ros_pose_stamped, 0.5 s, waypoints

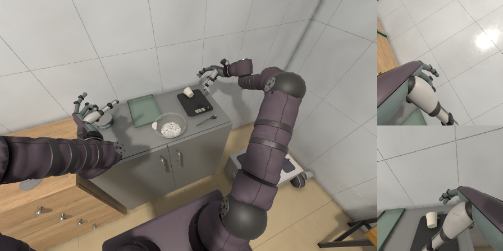R 727 -409 148, 19 72 -67, 97 -25 0, 114, tips 15 -25 137, 24 109 141, 6 110 140, -9 32 70, -22 32 62. L 587 98 302, 77 -62 16, -62 -78 -2, 82, tips 15 25 137, 15 -109 141, 6 -35 80, -9 -32 70, -22 -31 63. Camera 43 -32 691, 58 -25 -77, -39 -92 0
right_pose: {position: {x: 0.7274, y: -0.4092, z: 0.1478}, orientation: {x: -0.720, y: -0.562, z: -0.323, w: 0.249}}
right_gripper: {position: 0.1142}
right_thumb: {thumb_x: 0.0152, thumb_y: -0.0248, thumb_z: 0.1373}
right_index: {index_x: 0.0241, index_y: 0.1093, index_z: 0.1408}
right_middle: {middle_x: 0.0063, middle_y: 0.1096, middle_z: 0.1403}
right_ring: {ring_x: -0.0089, ring_y: 0.0323, ring_z: 0.0700}
right_little: {little_x: -0.0223, little_y: 0.0315, little_z: 0.0622}
left_pose: {position: {x: 0.5868, y: 0.0984, z: 0.3021}, orientation: {x: 0.611, y: -0.221, z: 0.720, w: 0.244}}
left_gripper: {position: 0.0820}
left_thumb: {thumb_x: 0.0151, thumb_y: 0.0247, thumb_z: 0.1373}
left_index: {index_x: 0.0149, index_y: -0.1094, index_z: 0.1405}
left_middle: {middle_x: 0.0064, middle_y: -0.0351, middle_z: 0.0798}
left_ring: {ring_x: -0.0089, ring_y: -0.0321, ring_z: 0.0703}
left_little: {little_x: -0.0223, little_y: -0.0314, little_z: 0.0626}

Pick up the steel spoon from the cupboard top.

right_pose: {position: {x: 0.7271, y: -0.4091, z: 0.1265}, orientation: {x: -0.720, y: -0.562, z: -0.323, w: 0.249}}
right_gripper: {position: 0.0735}
right_thumb: {thumb_x: 0.0153, thumb_y: -0.0004, thumb_z: 0.1394}
right_index: {index_x: 0.0240, index_y: 0.0857, index_z: 0.1407}
right_middle: {middle_x: 0.0062, middle_y: 0.0850, middle_z: 0.1402}
right_ring: {ring_x: -0.0089, ring_y: 0.0323, ring_z: 0.0701}
right_little: {little_x: -0.0224, little_y: 0.0316, little_z: 0.0615}
left_pose: {position: {x: 0.5796, y: 0.0386, z: 0.2716}, orientation: {x: 0.662, y: -0.297, z: 0.650, w: 0.225}}
left_gripper: {position: 0.0542}
left_thumb: {thumb_x: 0.0150, thumb_y: 0.0045, thumb_z: 0.1394}
left_index: {index_x: 0.0149, index_y: -0.0887, index_z: 0.1406}
left_middle: {middle_x: 0.0064, middle_y: -0.0351, middle_z: 0.0797}
left_ring: {ring_x: -0.0089, ring_y: -0.0321, ring_z: 0.0697}
left_little: {little_x: -0.0218, little_y: -0.0314, little_z: 0.0622}
